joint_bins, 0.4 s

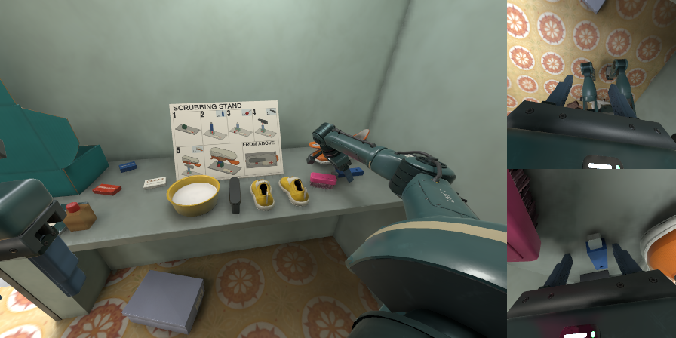R joints 67 70 -64 61 47 -98 -79, 406 -702 19, -24 -53 -82, 91 -42 1, 74. L joints 122 33 -88 117 -58 94 -113, 319 85 198, 1 0 -100, -32 -95 0, 66. Torso joints 254. Base. Head -35 31. Camera 103 -52 406, 71 -49 -51, -57 -82 0

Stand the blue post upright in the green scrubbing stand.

127 129 128 130 128 129 130 79 128 128 128 128 128 128 128 154 128 128 128 128 128 128
